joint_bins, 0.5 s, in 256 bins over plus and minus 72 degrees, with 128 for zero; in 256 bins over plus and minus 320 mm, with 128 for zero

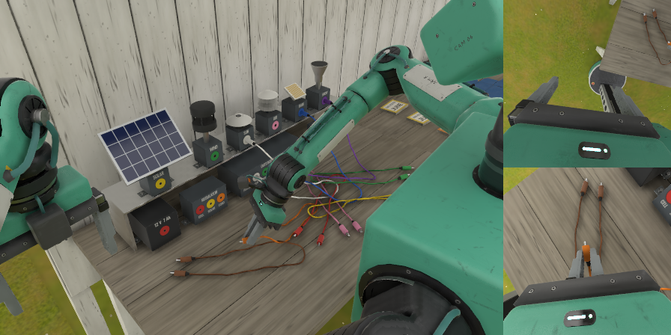R joints 93 35 -121 111 66 -33 27, 547 -54 86, 24 45 -86, 88 -48 -1, 13. L joints 120 75 -86 118 -66 115 -130, 412 390 453, 0 0 -100, 0 -100 0, 110. Torso joints 726. Base. Camera 18 453 814, 58 -58 -57, -73 -68 -5

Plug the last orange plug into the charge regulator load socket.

118 128 141 120 101 98 193 0 128 128 128 128 128 128 128 255 127 128 128 128
